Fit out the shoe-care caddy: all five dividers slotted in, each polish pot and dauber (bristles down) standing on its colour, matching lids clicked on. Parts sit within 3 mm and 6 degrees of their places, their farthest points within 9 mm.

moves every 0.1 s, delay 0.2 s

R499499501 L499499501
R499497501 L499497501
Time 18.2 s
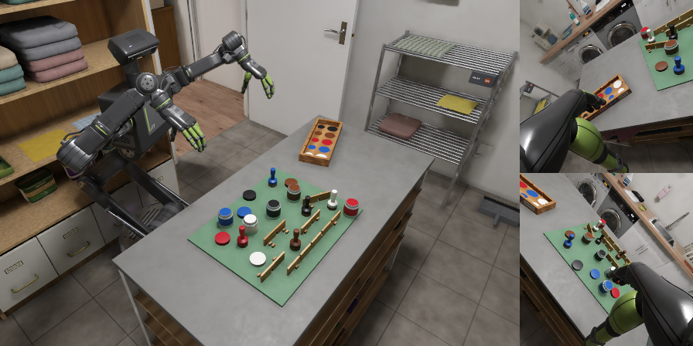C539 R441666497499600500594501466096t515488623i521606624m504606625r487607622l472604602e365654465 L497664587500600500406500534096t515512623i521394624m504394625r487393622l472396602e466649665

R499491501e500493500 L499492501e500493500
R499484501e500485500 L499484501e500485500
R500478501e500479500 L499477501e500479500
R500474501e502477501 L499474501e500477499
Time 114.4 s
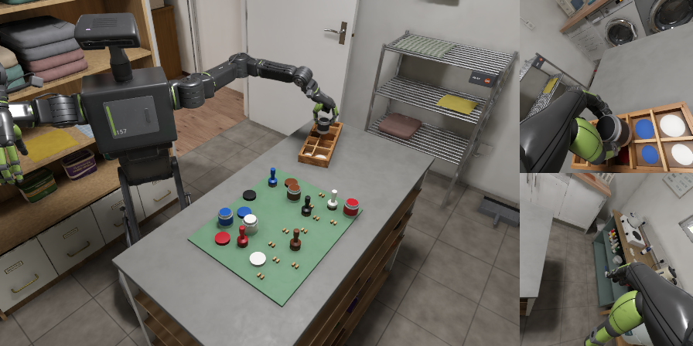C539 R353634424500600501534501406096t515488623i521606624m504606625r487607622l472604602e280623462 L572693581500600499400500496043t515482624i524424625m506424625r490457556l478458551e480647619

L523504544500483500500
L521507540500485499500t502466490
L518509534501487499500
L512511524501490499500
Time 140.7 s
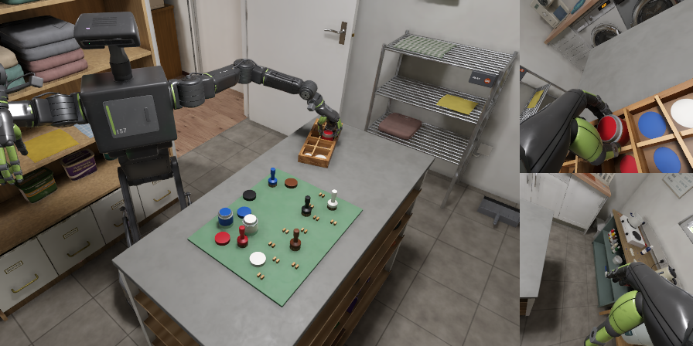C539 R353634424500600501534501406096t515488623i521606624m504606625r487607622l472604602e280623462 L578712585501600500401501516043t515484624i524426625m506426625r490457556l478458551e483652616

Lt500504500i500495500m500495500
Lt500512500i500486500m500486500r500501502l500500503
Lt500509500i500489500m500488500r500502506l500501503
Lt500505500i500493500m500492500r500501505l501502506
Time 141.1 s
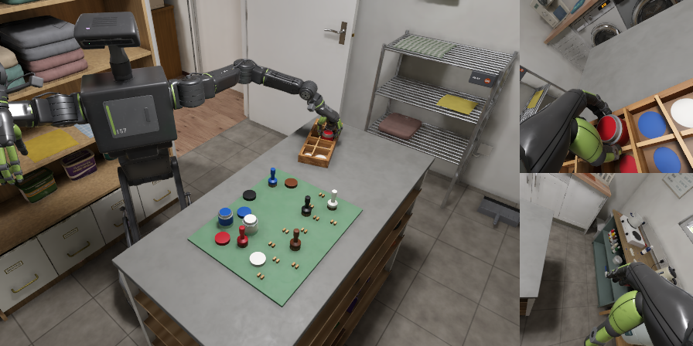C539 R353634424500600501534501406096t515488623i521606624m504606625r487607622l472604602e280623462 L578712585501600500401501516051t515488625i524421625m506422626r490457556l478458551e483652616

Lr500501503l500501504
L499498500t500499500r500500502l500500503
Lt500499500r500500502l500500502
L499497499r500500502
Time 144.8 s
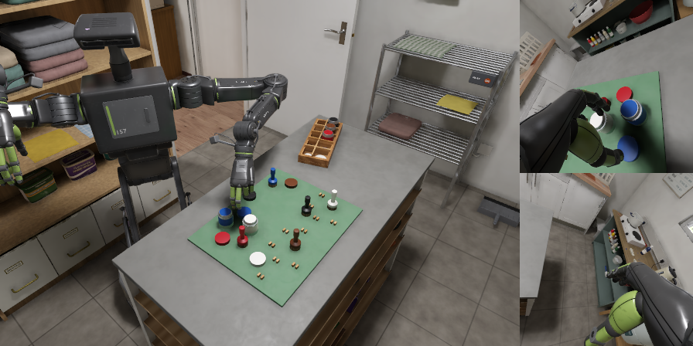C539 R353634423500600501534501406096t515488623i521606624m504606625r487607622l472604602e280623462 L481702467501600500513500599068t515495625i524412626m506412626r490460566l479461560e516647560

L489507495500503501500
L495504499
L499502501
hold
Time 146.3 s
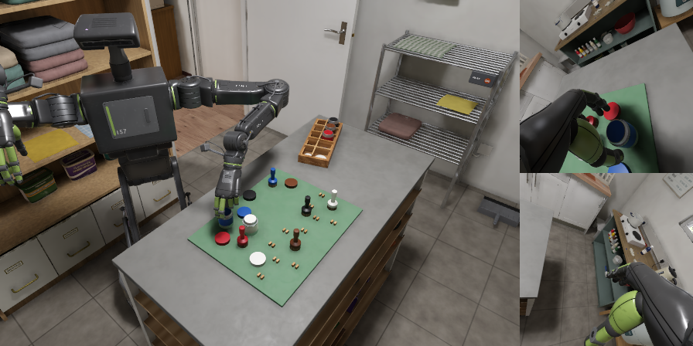C539 R353634423500600501534501406096t515488623i521606624m504606625r487607622l472604602e280623462 L472706461500600500524500597068t515495625i524412626m506412626r490460566l479461560e517647550

L499513501t500496500i500504500m500505500
L500507501t500496500i500504500m500505500
Lt500496500i500505500m500506500
Lt500496500i500505500m500506500
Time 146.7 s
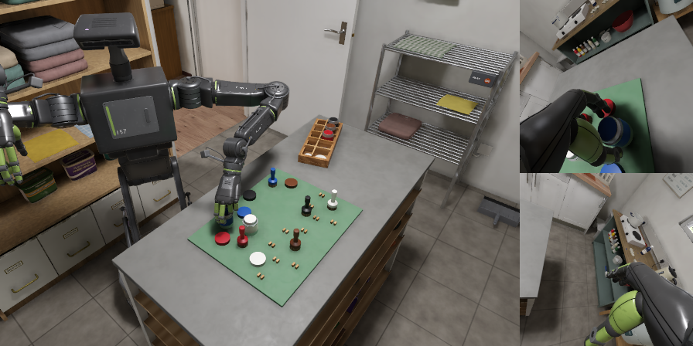C539 R353634423500600501534501406096t515488623i521606624m504606625r487607622l472604602e280623462 L471713461501600500525500597058t515490625i524417626m506418626r490460566l479461560e517649549

Lt500496500i500505500m500506500
Lt500496500i500505500m500501500
Lt500501500i500506500m500500499
Li500506500
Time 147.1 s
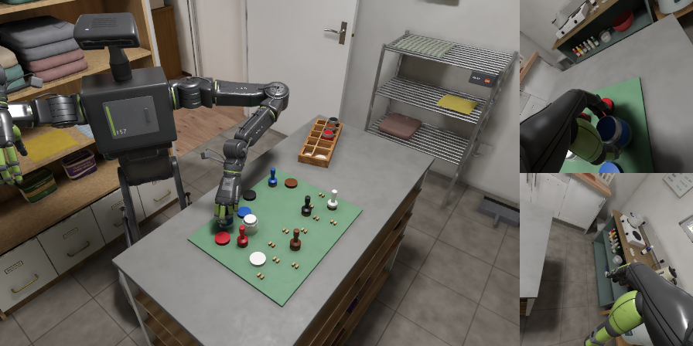C539 R353634423500600501534501406096t515488623i521606624m504606625r487607622l472604602e280623462 L472714462501600500525500597048t515486625i524423626m506424626r490460566l479461560e517649549

Lt501488498i499506499m500508498r500500499l500500499
L500498501t502472494i499510497m500514496r500500497l500500497
L500490501t503462490i498515496m499517495l501500497
L501479502t503464490r500500497
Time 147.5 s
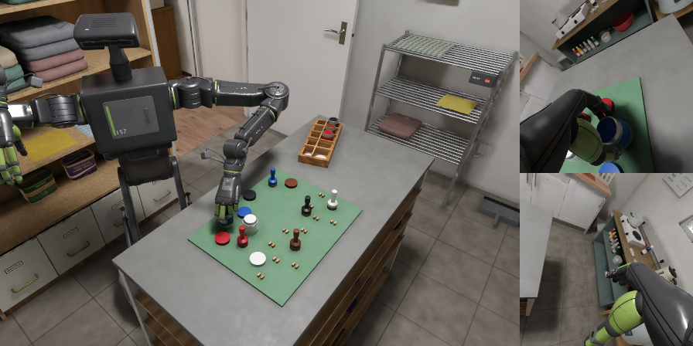C539 R353634423500600501534501406096t515488623i521606624m504606625r487607622l472604602e280623462 L472714462501600500525500597046t515487625i524427626m506425625r490460566l479461560e517649549

L507469505500498500500i498517496m499518494r500500497l501499497
L515464510500496500500
L528469518500493500500i498518496r500500497
L539478525500491500500r500500497l500500498
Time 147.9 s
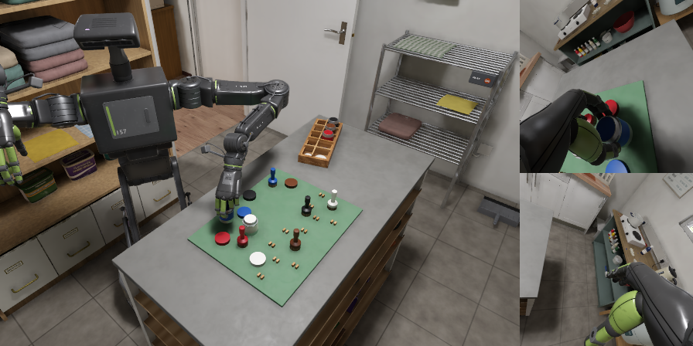C539 R353634423500600501534501406096t515488623i521606624m504606625r487607622l472604602e280623462 L473706462501600500523500597043t515484624i524426625m505426625r490460562l479461556e517647552

L544488530500490500500
L545495531500489500500r500499497l500500498
L545499532500489500500
L544499533500489500500
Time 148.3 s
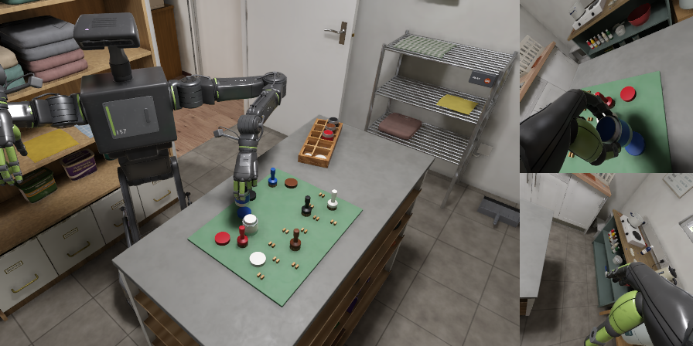C539 R353634424500600501534501406096t515488623i521606624m504606625r487607622l472604602e280623462 L488696472501600500511500599043t515484624i524426625m505426625r491460559l479460553e515646569

Re500499500 L542499535500489500500t502465490r499499499l500499499e484505537
L541498536500490500500
L540499536500490500500
L539499538501489499500r500498499l500499499
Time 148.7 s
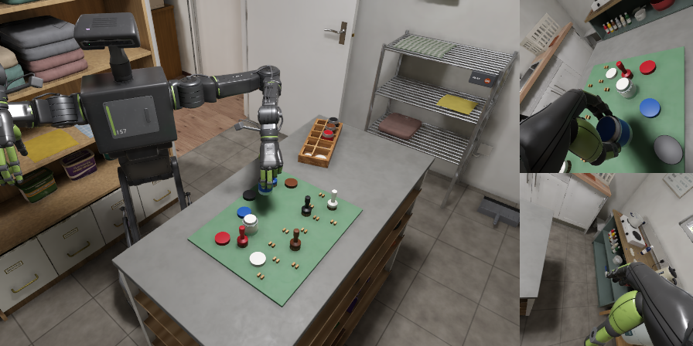C539 R353634424500600501534501406096t515488623i521606624m504606625r487607622l472604602e280623462 L508696486500600500494500600043t515484624i524426625m505426625r490459557l479460552e509647587

L538498539500489499500
L538499539500489500500e483506522
L537499540500489500500
L535499541500489500500
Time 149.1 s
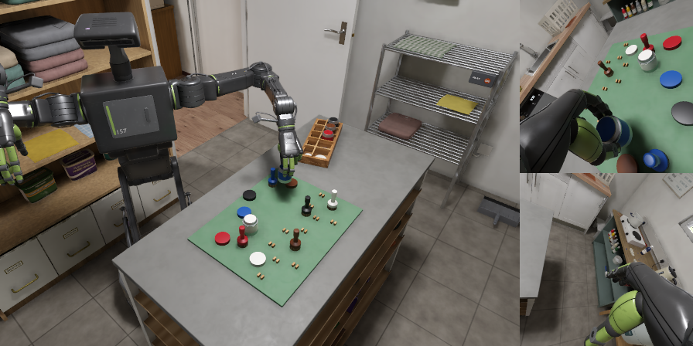C539 R353634424500600501534501406096t515488623i521606624m504606625r487607622l472604602e280623462 L526696502501600499478501598043t515484624i524426625m505426625r490457556l478459551e501648599

L533499543501489500500
L532498543501489499500
L531498544500489499500e487506512
L530498545500489500500
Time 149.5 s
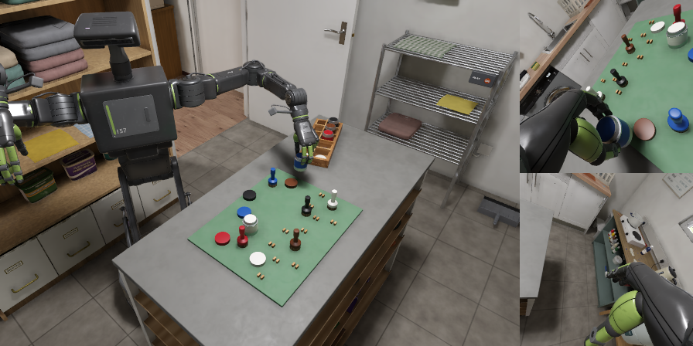C539 R353634424500600501534501406096t515488623i521606624m504606625r487607622l472604602e279622462 L542696520500600499462501593043t515484624i524426625m505426625r490457556l478458551e494650607

L529499545500490500500
L528500546501490500500
L527501547501489499500
L525501546500489499500
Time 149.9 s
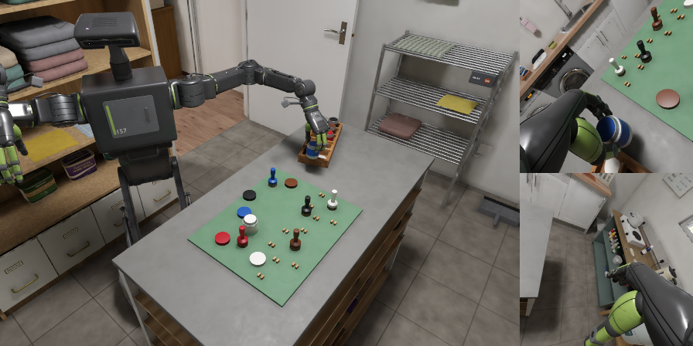C539 R353634424500600501534501406096t515488623i521606624m504606625r487607622l472604602e280623462 L556696540500600499448501585043t515484624i524426625m505426625r490457556l478458551e489652612

L522503543500490500500
L518505539500491500500
L513506529500493500500
L508507520501495499500
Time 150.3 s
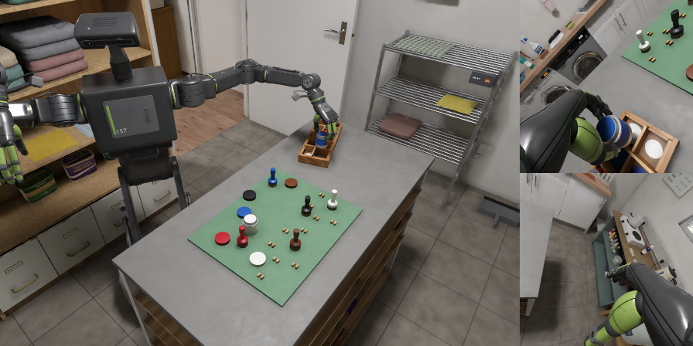C539 R353634424500600501534501406096t515488623i521606624m504606625r487607622l472604602e280623462 L568698560500600499435501576043t515484624i524426625m505426625r490457556l478458551e486652614

L504506510501498499500
L501504504
L500501500
hold
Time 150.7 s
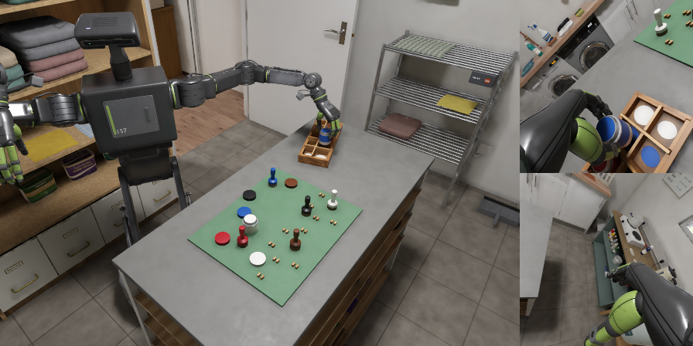C539 R353634424500600501534501406096t515488623i521606624m504606625r487607622l472604602e279623462 L572701570501600500429501571043t515484624i524426625m505426625r490457556l478458551e486654614

hold
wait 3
L498498498
hold
hold
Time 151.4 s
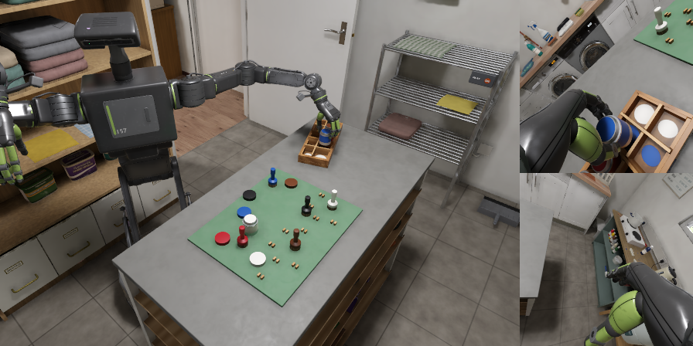C539 R353634424500600501534501406096t515488623i521606624m504606625r487607622l472604602e279623462 L572702570501600500430501571043t515484624i524426625m505426625r490457556l478458551e486654614

hold
L500501499501499500500
L500505498
L499511498501500499500e501507499
L499516499
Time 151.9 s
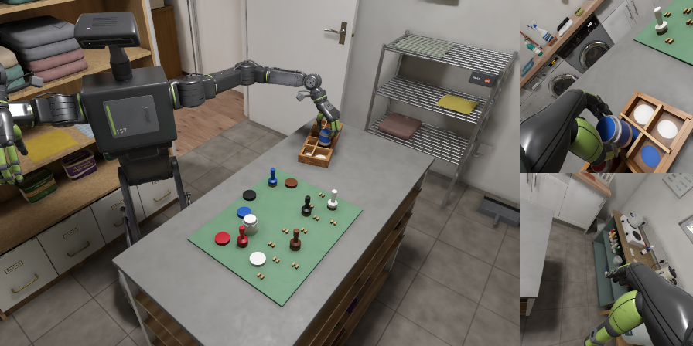C539 R353634424500600501534501406096t515488623i521606624m504606625r487607622l472604602e280623462 L572702570501600500429500571043t515484624i524426625m505426625r490457556l478458551e486654614

L499516499
L499513500
L499508499
L499505500
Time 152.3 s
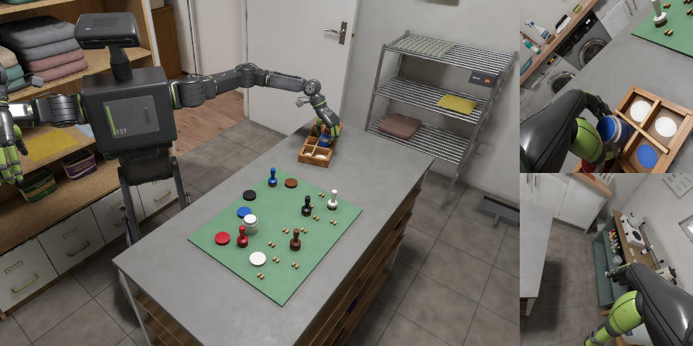C539 R353634424500600501534501406096t515488623i521606624m504606625r487607622l472604602e280623462 L572709570502600501429500571043t515484624i524426625m505426625r490457556l478458551e486656614

hold
hold
hold
Lt501482497i499509498m501509498
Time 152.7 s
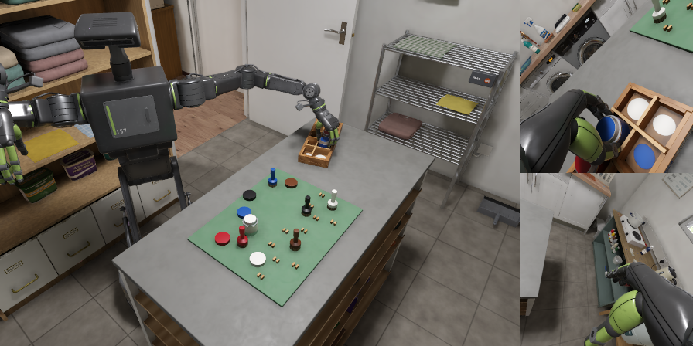C539 R353634424500600501534501406096t515488623i521606624m504606625r487607622l472604602e280623462 L572712570502600501429500571043t515484624i524426625m505426625r490457556l478458551e486657614

L499499499t501500500i500501500m500501500
Lt500502500i500498500m500498500
Lt500504500i500496500m499496500
Lt500508500i500489500m500489500r500501502l500501501
Lt500511500i500487500m500486500r500503503l501502505
Lt500507500i500490500m501491500r500501505l500501504
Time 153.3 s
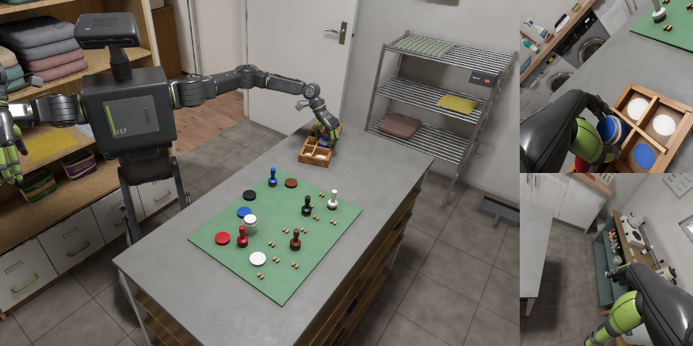C539 R353634424500600501534501406096t515488623i521606624m504606625r487607622l472604602e280623462 L572712570502600501429500571050t515488624i524423626m505423625r490457556l478458551e486657614

Lt500502500i500496500r500501503l501502504
Lt500498500r500499505l500501504
Lr500501505l501501504
Lr500501505l500499503
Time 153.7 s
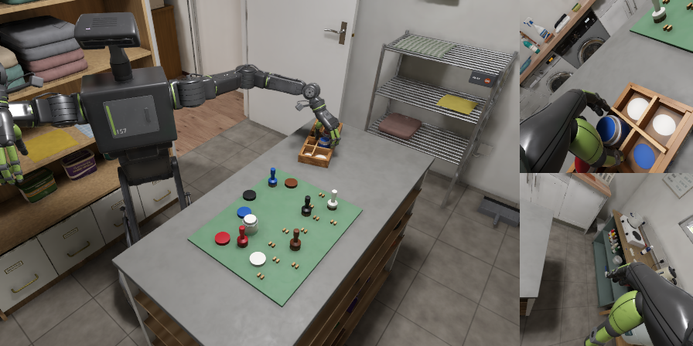C539 R353634424500600501534501406096t515488623i521606624m504606625r487607622l472604602e280623462 L572712570502600501429500571069t515496624i524412626m506412625r490459560l478461555e486657614

Ll500500502
L500498499l500500501
L500497499
L499493499
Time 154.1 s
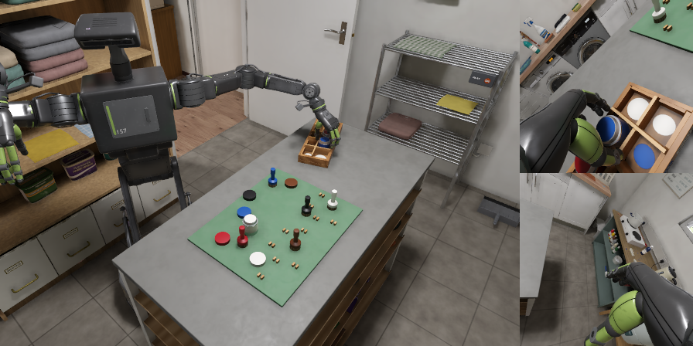C539 R353634424500600501534501406096t515488623i521606624m504606625r487607622l472604602e280623462 L572712570502600501429500571067t515494624i524412626m506412625r490460566l478461559e486657614

L499488499
L497480497
L493470490
L485472479500501500500
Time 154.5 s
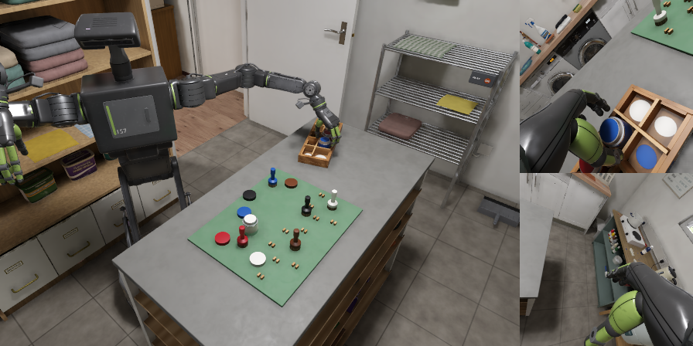C539 R353634424500600501534501406096t515488623i521606624m504606625r487607622l472604602e280623462 L573709570502600501429500570067t515494624i524412626m506412625r490460566l478461559e486657614

L477484467
L473494459500502500500
L471498456e499496501
L471499456500502501500e503498498
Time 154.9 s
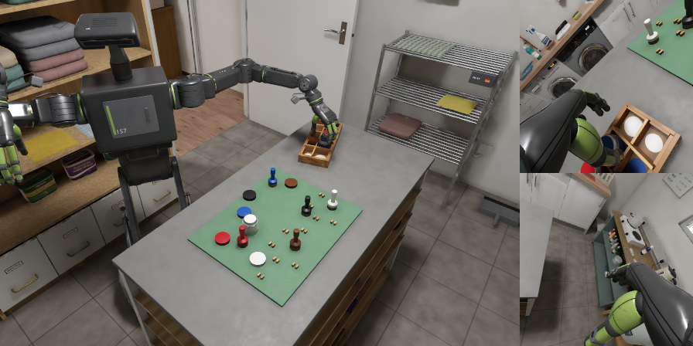C539 R353634424500600501534501406096t515488623i521606624m504606625r487607622l472604602e280623462 L565700559502600501430500571067t515494624i524412626m506412625r490460566l478461559e484652616

L471499456499503501500
L471500457
L471499457500502500500
L471499456500502500500
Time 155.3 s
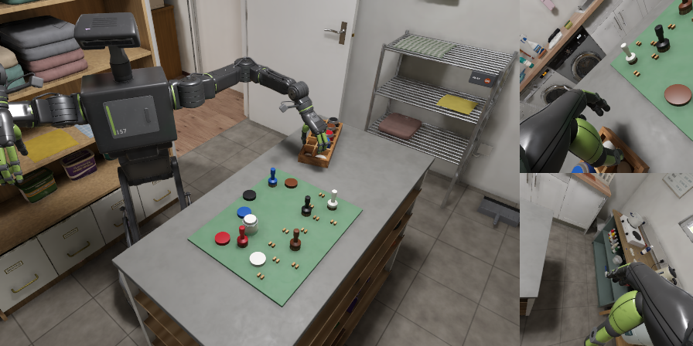C539 R353634424500600501534501406096t515488623i521606624m504606625r487607622l472604602e280623462 L552700540501600501433500574067t515494624i524412626m506412625r490460566l478461559e485650615

L471499456500502500500e516500486
L471499457499502501500e518502483
L471499457499502501500e520500480
L471500457500502500500e522500476
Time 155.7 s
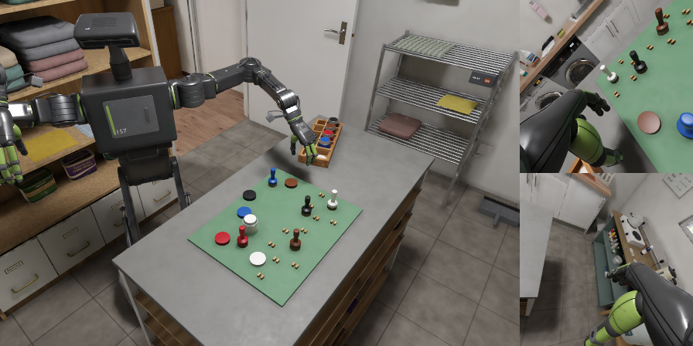C539 R353634424500600501534501406096t515488623i521606624m504606625r487607622l472604602e280623462 L540700521502600501435500576067t515494624i524412626m506412625r490460566l478461559e491648610

L471499457500502500500
L471499457500502500500
L471499457500502500500
L471499457499502501500
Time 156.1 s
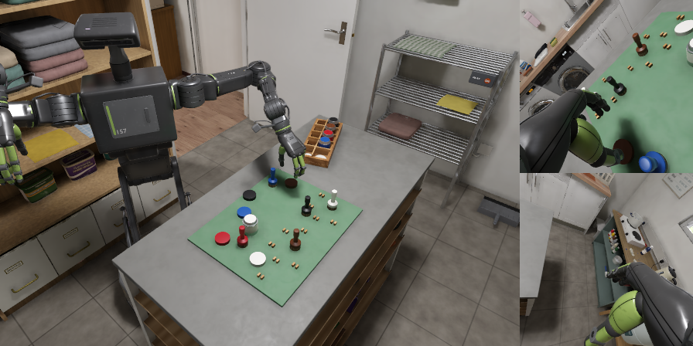C539 R353634424500600501534501406096t515488623i521606624m504606625r487607622l472604602e280623462 L527700503501600501437500578067t515494624i524412626m506412625r490460566l478461559e501648600

L471499458499502501500
L471499458500502500500
L471500457500503500500
L472501458
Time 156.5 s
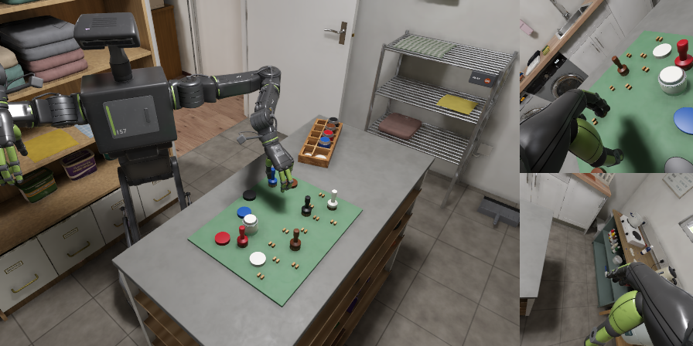C539 R353634424500600501534501406096t515488623i521606624m504606625r487607622l472604602e280623462 L514700484500600500439500580067t515494624i524412626m506412625r490460566l478461559e510647583

L472502458499502500500
L472503461499502500500e506497449
L475504464500502500500e503497453
L480505471e500500462
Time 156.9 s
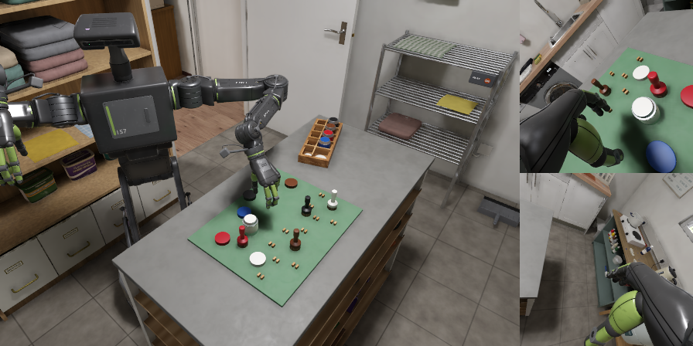C539 R353634423500600501534501406096t515488623i521606624m504606625r487607622l472604602e280623462 L502701465500600500442500582067t515494624i524412626m506412625r490460566l478461559e516646560

L485508480499501500500e498502473
L490506488499501500500
L495505495
hold
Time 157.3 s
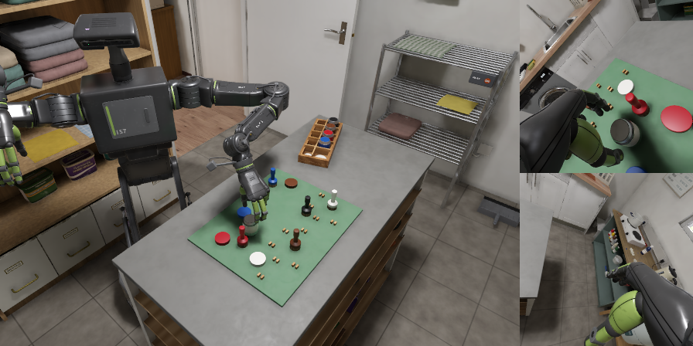C539 R353634423500600501534501406096t515488623i521606624m504606625r487607622l472604602e279623462 L494704454500600500444500583067t515494624i524412626m506412625r490460566l478461559e516646544

L500501501
hold
hold
hold
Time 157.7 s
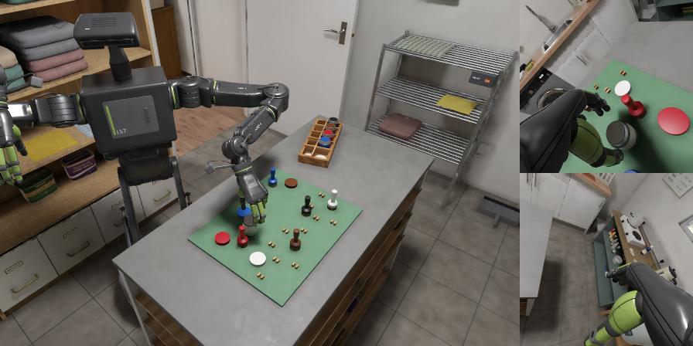C539 R353634424500600501534501406096t515488623i521606624m504606625r487607622l472604602e279623462 L493706453500600500444500583067t515494624i524412626m506412625r490460566l478461559e516646541

hold
hold
L500499502
hold
L500499502
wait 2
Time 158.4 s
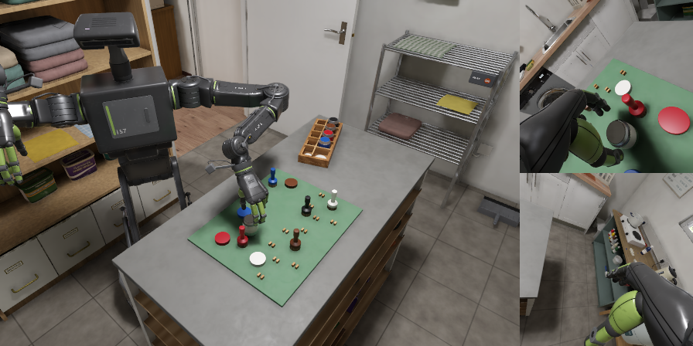C539 R353634423500600501534501406096t515488623i521606624m504606625r487607622l472604602e279623462 L493706453500600500444500583067t515494624i524412626m506412625r490460566l478461559e516646542

L498509501t500495500i500504500m500505500
L498518501
L498518501m500505500
L499513501t500496500i500504500m500505500
L500506502t500496500i500504500m500505500
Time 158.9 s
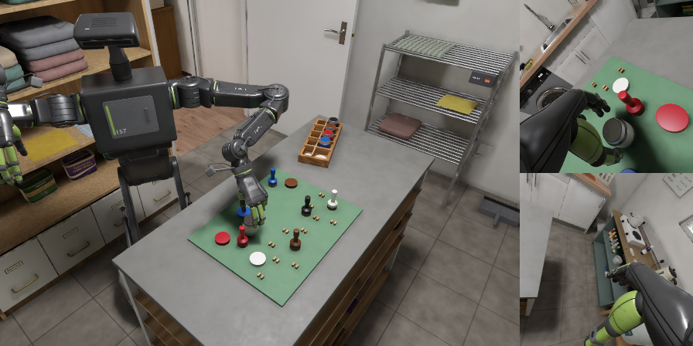C539 R353634423500600501534501406096t515488623i521606624m504606625r487607622l472604602e279623462 L493710453500600500444500583061t515491624i524415626m506416625r490460566l478461559e516648541

L500501501t500496500i500505500m500505500
Lt500496500i500505500m500505500
Lt500496500i500505500m500505500
Lt500496500i500505500m500501500
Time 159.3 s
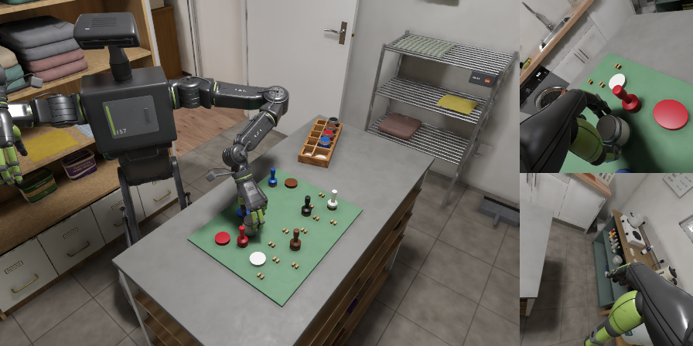C539 R353634423500600501534501406096t515488623i521606624m504606625r487607622l472604602e279623462 L493714453500600500444500583051t515487624i524419626m506421625r490460566l478461559e516649541

Lt500501500i500506500
Lt500494499i500503499m500503499
Lt501481496i499509498m500510497r500499498l501499498
L500497501t503467492i498514497m500515496r500500497
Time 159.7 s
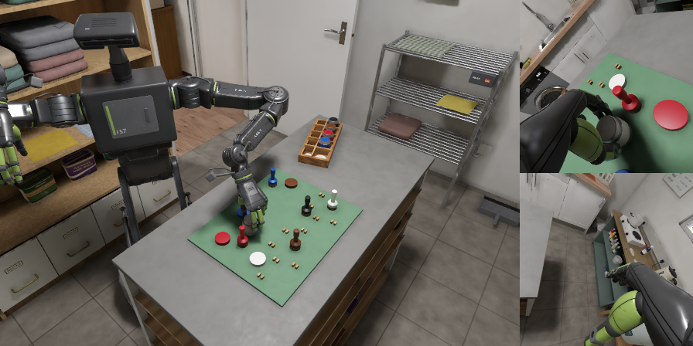C539 R353634423500600501534501406096t515488623i521606624m504606625r487607622l472604602e279623462 L493714453500600500444500583047t515486625i524424626m506423626r490460566l478461559e516649541

L500489501t503465490i498517496m500517495l501500497
L500479502t503465490i498518496m500518494r500500497l500500498
L504469508r500500497l500500498
L510465516r500500497l500500498
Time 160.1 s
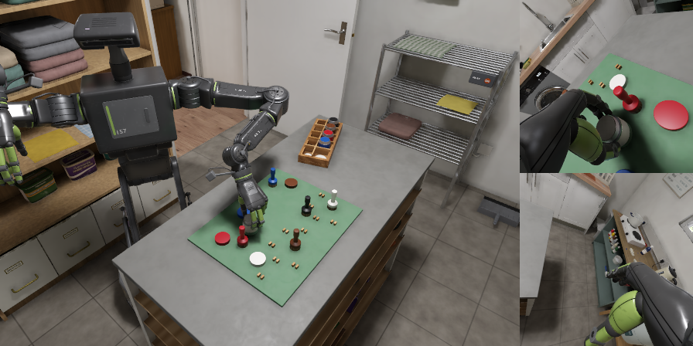C539 R353634423500600501534501406096t515488623i521606624m504606625r487607622l472604602e279623462 L493712453500600500444500583043t515483624i524425625m506425625r490460564l479460557e516649541

L519469528r500500497l501499498
L526478539
L530488544r500499497l500499498
L531495545500501500500
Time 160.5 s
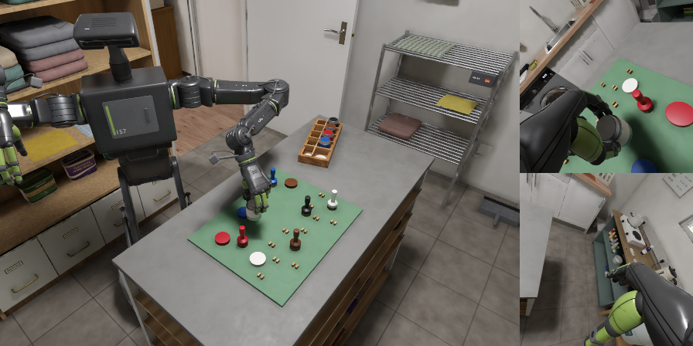C539 R353634423500600501534501406096t515488623i521606624m504606625r487607622l472604602e279623462 L498699460500600500444500583043t515483624i524425625m506425625r490460560l479460555e517645551

L531498545
L531499546r499499498l500499498
Re500500500 L531499546e480507549
L532498545
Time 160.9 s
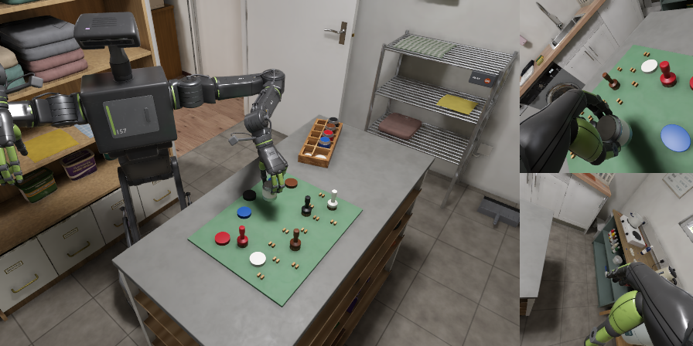C539 R353634424500600501534501406096t515488623i521606624m504606625r487607622l472604602e279623462 L511696479500600499445500583043t515483624i524425625m506425625r491459558l479459553e513646576

L531498545r500498499
L531499545
L531499545e477504530
L531499545e478505526
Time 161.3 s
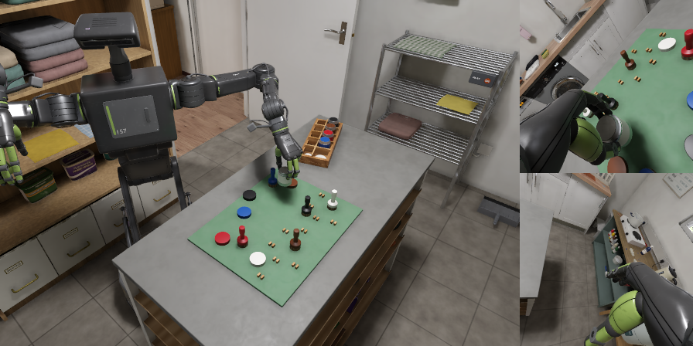C539 R353634424500600501534501406096t515488623i521606624m504606625r487607622l472604602e280623462 L526696499500600499445500583043t515483624i524425625m506425625r490458556l478458551e503648596

L531498545e481505520
L531498544e483503517
L531499544e485505514
L531500544501501499500e489507509
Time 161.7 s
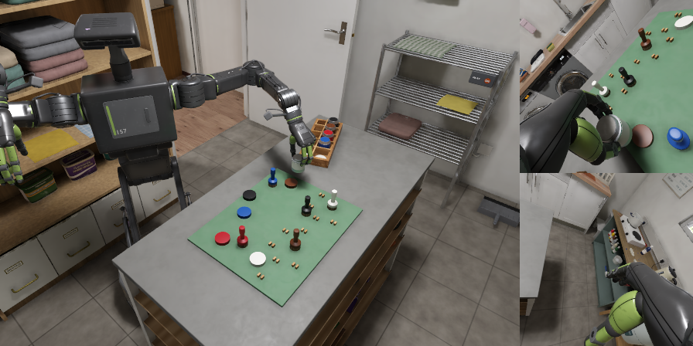C539 R353634424500600501534501406096t515488623i521606624m504606625r487607622l472604602e280623462 L540696518500600499444500583043t515483624i524425625m506425625r490457556l478458551e494650608

L530501545
L530502544
L528504540
L524504535
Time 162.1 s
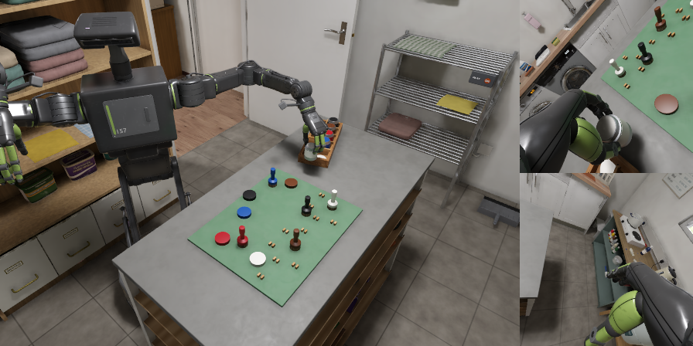C539 R353634424500600501534501406096t515488623i521606624m504606625r487607622l472604602e279622462 L554696538500600500445500584043t515483624i524425625m506425625r490457556l478458551e489653612

L518506526
L512507518
L506506509
L502504503500500500500
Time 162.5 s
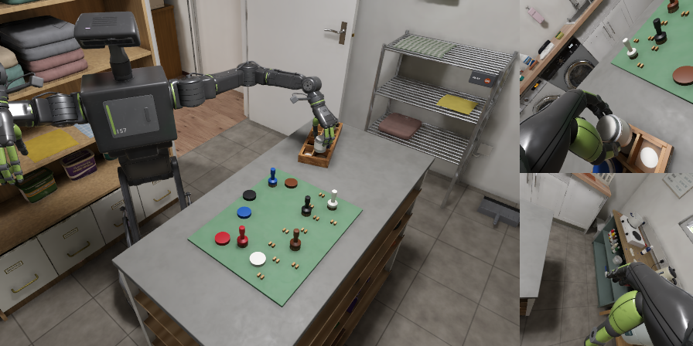C539 R353634424500600501534501406096t515488623i521606624m504606625r487607622l472604602e279622462 L565699553500600500445500584043t515483624i524425625m506425625r490457556l478458551e488654612

L500501500
hold
hold
hold
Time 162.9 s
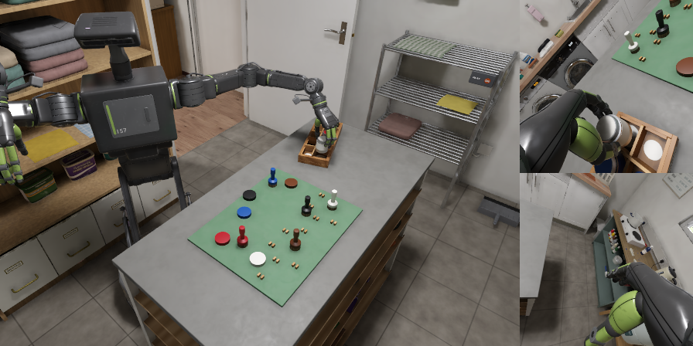C539 R353634424500600501534501406096t515488623i521606624m504606625r487607622l472604602e279622462 L567702556500600500445500584043t515483624i524425625m506425625r490457556l478458551e489655612

hold
L499499499
L498499498
L498498498
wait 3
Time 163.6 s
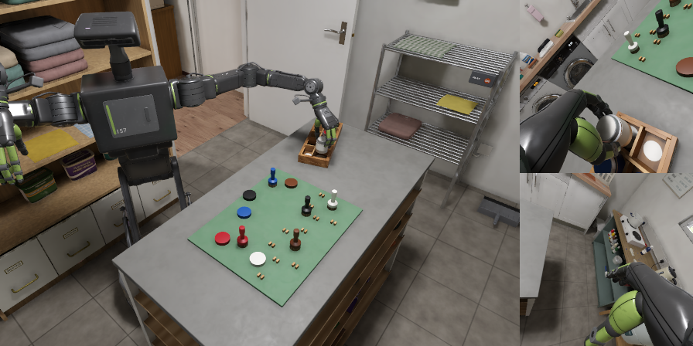C539 R353634424500600501534501406096t515488623i521606624m504606625r487607622l472604602e279622462 L567702555500600500445500584043t515483624i524425625m506425625r490457556l478458551e489655612

L500501500499500501500
L501504500499500503500
L501510500
L500516500
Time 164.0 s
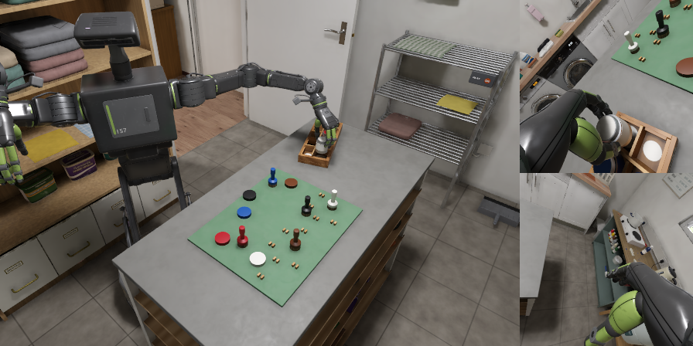C539 R353634424500600501534501406096t515488623i521606624m504606625r487607622l472604602e279622462 L567703556499600499445500584043t515483624i524425625m506425625r490457556l478458551e489655612

L499517500
L499513500
L499508500
L499505499
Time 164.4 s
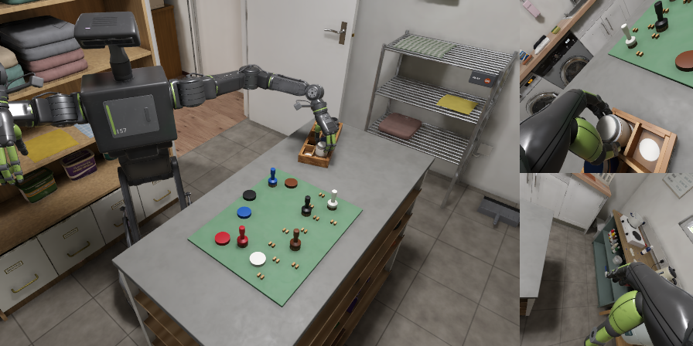C539 R353634424500600501534501406096t515488623i521606624m504606625r487607622l472604602e279622462 L567710556497600499445500584043t515483624i524425625m506425625r490457556l478458551e490657610

hold
hold
hold
L499499500t502482497i499509499m500509498
